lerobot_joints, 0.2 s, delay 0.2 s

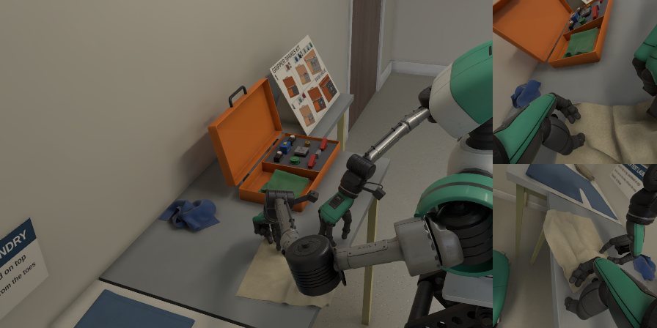R joints 75 62 -96 125 58 -46 19, 382 -109 820, -7 -8 -99, 60 79 -11, 26, tips 15 26 124, 24 67 125, 6 68 125, -10 40 66, -21 39 59. L joints 77 24 -89 82 64 -51 19, 539 -25 824, -8 7 -99, -70 70 11, 26, tips 15 -26 125, 23 -67 126, 6 -67 125, -10 -40 66, -21 -39 60. Torso joints 260. Base. Camera 19 1115 1838, 40 -76 -51, -90 -43 -6
{"right_j1.pos": 74.8, "right_j2.pos": 61.6, "right_j3.pos": -95.9, "right_j4.pos": 124.8, "right_j5.pos": 57.6, "right_j6.pos": -46.1, "right_j7.pos": 18.8, "right_grip.pos": 27, "right_thumb_x.pos": 15.2, "right_thumb_y.pos": 26.2, "right_thumb_z.pos": 124.3, "right_index_x.pos": 23.5, "right_index_y.pos": 67.0, "right_index_z.pos": 125.4, "right_middle_x.pos": 6.2, "right_middle_y.pos": 67.8, "right_middle_z.pos": 125.1, "right_ring_x.pos": -9.8, "right_ring_y.pos": 40.0, "right_ring_z.pos": 66.2, "right_little_x.pos": -21.3, "right_little_y.pos": 39.0, "right_little_z.pos": 59.5, "left_j1.pos": 77.2, "left_j2.pos": 23.6, "left_j3.pos": -89.2, "left_j4.pos": 82.5, "left_j5.pos": 63.8, "left_j6.pos": -51.4, "left_j7.pos": 19.2, "left_grip.pos": 27, "left_thumb_x.pos": 15.0, "left_thumb_y.pos": -26.3, "left_thumb_z.pos": 124.5, "left_index_x.pos": 23.3, "left_index_y.pos": -66.9, "left_index_z.pos": 125.8, "left_middle_x.pos": 6.0, "left_middle_y.pos": -67.0, "left_middle_z.pos": 125.5, "left_ring_x.pos": -9.8, "left_ring_y.pos": -40.4, "left_ring_z.pos": 66.0, "left_little_x.pos": -21.3, "left_little_y.pos": -39.2, "left_little_z.pos": 59.6, "t1.pos": 259.6, "forward.pos": 0.0, "left.pos": 0.0, "turn_left.pos": 0.0}

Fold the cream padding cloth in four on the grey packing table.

{"right_j1.pos": 74.4, "right_j2.pos": 61.4, "right_j3.pos": -96.1, "right_j4.pos": 124.4, "right_j5.pos": 57.1, "right_j6.pos": -45.7, "right_j7.pos": 18.8, "right_grip.pos": 28, "right_thumb_x.pos": 15.3, "right_thumb_y.pos": 26.0, "right_thumb_z.pos": 124.3, "right_index_x.pos": 23.6, "right_index_y.pos": 67.0, "right_index_z.pos": 125.4, "right_middle_x.pos": 6.2, "right_middle_y.pos": 67.8, "right_middle_z.pos": 125.1, "right_ring_x.pos": -9.9, "right_ring_y.pos": 40.1, "right_ring_z.pos": 66.9, "right_little_x.pos": -21.0, "right_little_y.pos": 39.1, "right_little_z.pos": 59.6, "left_j1.pos": 77.2, "left_j2.pos": 23.5, "left_j3.pos": -89.2, "left_j4.pos": 82.4, "left_j5.pos": 63.8, "left_j6.pos": -51.4, "left_j7.pos": 19.2, "left_grip.pos": 27, "left_thumb_x.pos": 15.3, "left_thumb_y.pos": -25.8, "left_thumb_z.pos": 124.4, "left_index_x.pos": 23.3, "left_index_y.pos": -66.9, "left_index_z.pos": 125.8, "left_middle_x.pos": 6.0, "left_middle_y.pos": -66.9, "left_middle_z.pos": 125.6, "left_ring_x.pos": -9.9, "left_ring_y.pos": -40.4, "left_ring_z.pos": 65.3, "left_little_x.pos": -21.1, "left_little_y.pos": -39.3, "left_little_z.pos": 59.7, "t1.pos": 259.6, "forward.pos": 0.1, "left.pos": 0.0, "turn_left.pos": 0.0}
